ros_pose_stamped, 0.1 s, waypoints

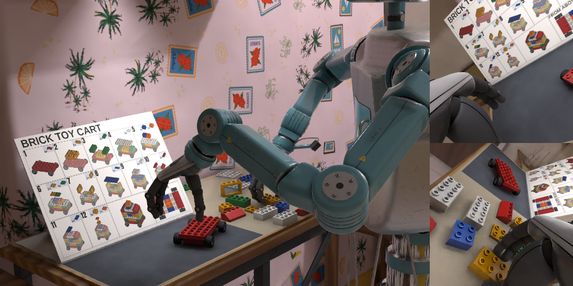R 336 -239 32, 0 0 -100, 82 57 0, 42, tips 15 18 124, 24 75 125, 6 75 125. L 541 200 142, 0 0 -100, -94 34 0, 80, tips 16 1 124, 24 -95 126, 7 -94 125. Base. Camera 398 1428 585, 5 -97 -23, -100 -5 -2
right_pose: {position: {x: 0.3355, y: -0.2393, z: 0.0316}, orientation: {x: 0.464, y: 0.886, z: 0.000, w: 0.000}}
right_gripper: {position: 0.0415}
right_thumb: {thumb_x: 0.0149, thumb_y: 0.0184, thumb_z: 0.1241}
right_index: {index_x: 0.0237, index_y: 0.0751, index_z: 0.1255}
right_middle: {middle_x: 0.0060, middle_y: 0.0748, middle_z: 0.1253}
left_pose: {position: {x: 0.5409, y: 0.2001, z: 0.1425}, orientation: {x: 0.575, y: -0.818, z: 0.001, w: 0.001}}
left_gripper: {position: 0.0803}
left_thumb: {thumb_x: 0.0156, thumb_y: 0.0006, thumb_z: 0.1245}
left_index: {index_x: 0.0243, index_y: -0.0948, index_z: 0.1258}
left_middle: {middle_x: 0.0070, middle_y: -0.0945, middle_z: 0.1255}
base: {forward: 0.0000, left: 0.0000, turn_left: 0.000}

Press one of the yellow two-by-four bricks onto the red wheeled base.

right_pose: {position: {x: 0.3357, y: -0.2392, z: 0.0319}, orientation: {x: 0.461, y: 0.888, z: -0.002, w: 0.000}}
right_gripper: {position: 0.0363}
right_thumb: {thumb_x: 0.0149, thumb_y: 0.0234, thumb_z: 0.1241}
right_index: {index_x: 0.0237, index_y: 0.0701, index_z: 0.1255}
right_middle: {middle_x: 0.0060, middle_y: 0.0698, middle_z: 0.1253}
left_pose: {position: {x: 0.5409, y: 0.2001, z: 0.1425}, orientation: {x: 0.577, y: -0.817, z: 0.001, w: 0.001}}
left_thumb: {thumb_x: 0.0156, thumb_y: 0.0005, thumb_z: 0.1245}
left_index: {index_x: 0.0242, index_y: -0.0954, index_z: 0.1258}
left_middle: {middle_x: 0.0069, middle_y: -0.0952, middle_z: 0.1254}
base: {forward: 0.0000, left: 0.0003, turn_left: 0.001}
